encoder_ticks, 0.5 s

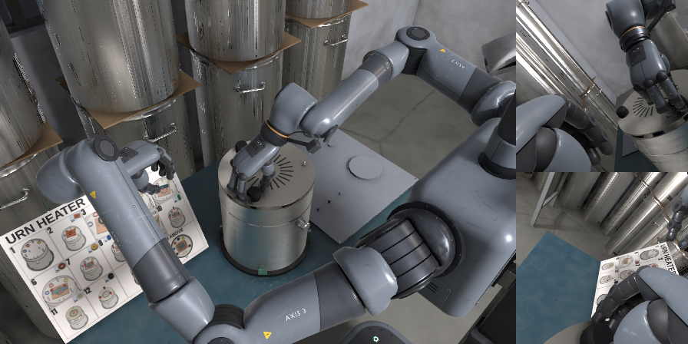R joints 93 32 -77 111 79 -52 28, 433 196 285, 0 -1 -100, 26 97 -1, 24, tips 14 25 123, 25 66 124, 6 66 123, -13 41 58. L joints 26 63 17 92 115 -99 -47, 524 367 372, 10 -33 -94, -26 90 -35, 20, tips 17 -29 123, 25 -65 125, 6 -65 124, -14 -66 121. Torso joints 624. Base. Camera -51 625 991, 52 -48 -70, -67 -74 0
3102,2416,1171,3316,2942,1461,2372,24,14,25,123,25,66,124,6,66,123,-13,41,58,2341,2764,2238,3095,3362,922,1508,20,17,-29,123,25,-65,125,6,-65,124,-14,-66,121,624,0,0,2048

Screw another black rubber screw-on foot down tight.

3165,2283,1134,3320,2721,1076,3181,9,20,34,122,25,63,124,6,65,123,-13,42,56,2343,2765,2239,3092,3363,920,1508,20,17,-28,124,25,-65,125,6,-65,124,-15,-65,121,622,0,0,2048
